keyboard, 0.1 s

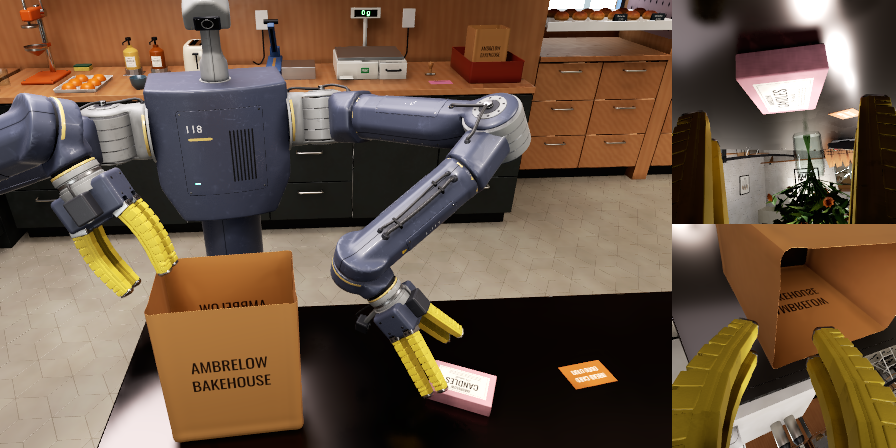R -269 434 611, 48 86 -19, 88 -47 11, 45. L 190 656 662, 64 72 -25, 38 -1 93, 110. Camera 1662, 0 49 87, 100 0 0

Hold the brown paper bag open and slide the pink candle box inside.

R> x1 L> f1 w1
